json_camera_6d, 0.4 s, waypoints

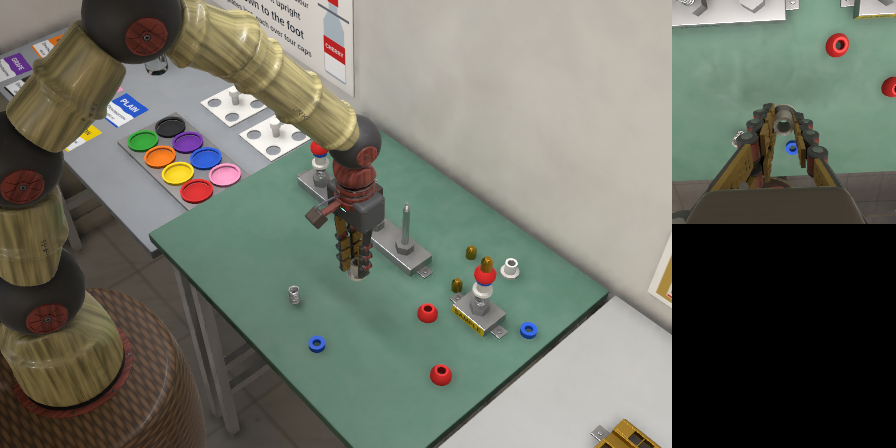R 37 68 1409, 3 69 72, 64 54 -55, 20. Base. Camera 1203, -3 -69 -73
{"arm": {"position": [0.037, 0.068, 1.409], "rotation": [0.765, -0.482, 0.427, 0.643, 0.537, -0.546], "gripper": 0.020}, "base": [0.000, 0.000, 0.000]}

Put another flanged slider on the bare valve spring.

{"arm": {"position": [0.065, -0.074, 1.471], "rotation": [0.764, -0.485, 0.425, 0.644, 0.541, -0.540], "gripper": 0.001}, "base": [0.000, 0.000, 0.000]}
